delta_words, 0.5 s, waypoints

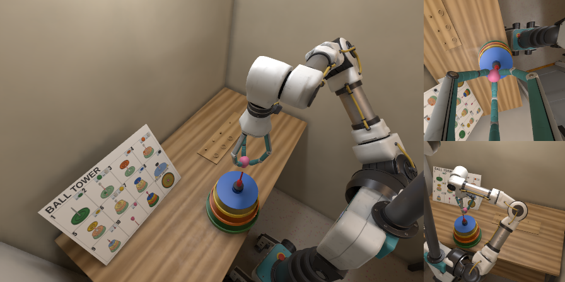R 133 543 389, 1 100 -2, 14 -2 -99, 25, tips 0 -19 198, 15 9 199, -17 10 199. Base. Camera 862, 4 76 65, 100 -5 0

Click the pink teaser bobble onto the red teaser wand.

R left 3 down 1 near 19 tipaway 0 close 15t500523492i471480485m530482487 B500500500
